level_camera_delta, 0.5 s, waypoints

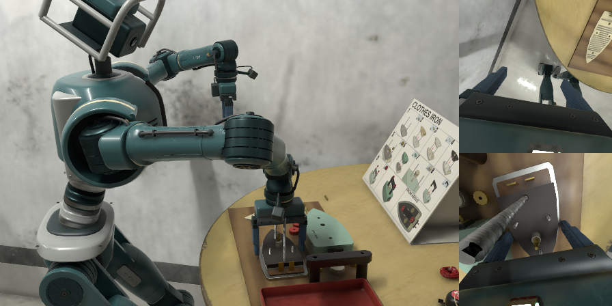R 96 654 1105, 0 100 0, -99 0 -11, 98. L -22 459 1538, 0 100 1, 10 1 -99, 110. Base. Camera 1467, -1 35 94, 100 4 0

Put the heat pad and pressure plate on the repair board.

R500497500500500500475 L500500500 B500500500
